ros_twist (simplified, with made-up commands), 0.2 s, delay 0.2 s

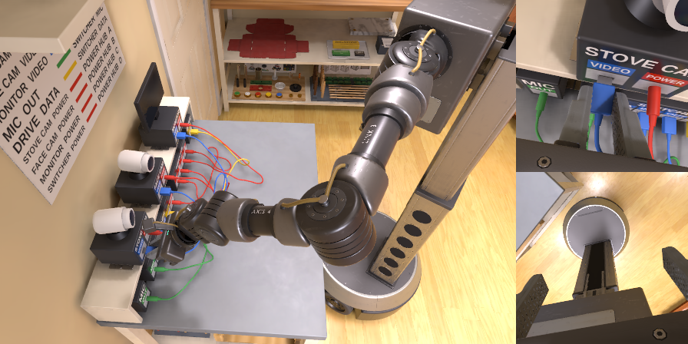R 294 -119 512, 0 0 -100, 0 -100 0, 110. L 389 769 150, 58 38 -72, 54 -84 0, 20. Base. Camera -53 916 924, 39 -50 -78, -80 -60 -1

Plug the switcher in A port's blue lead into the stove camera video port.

right_twist: {linear: {x: 0.000, y: 0.000, z: 0.000}, angular: {x: 0.00, y: 0.00, z: 0.00}}
right_gripper: {position: 0.110}
left_twist: {linear: {x: 0.033, y: 0.016, z: 0.001}, angular: {x: 0.00, y: 0.00, z: 0.00}}
left_gripper: {position: 0.000}
cmd_vel: {linear: {x: -0.001, y: 0.000}, angular: {z: 0.00}}
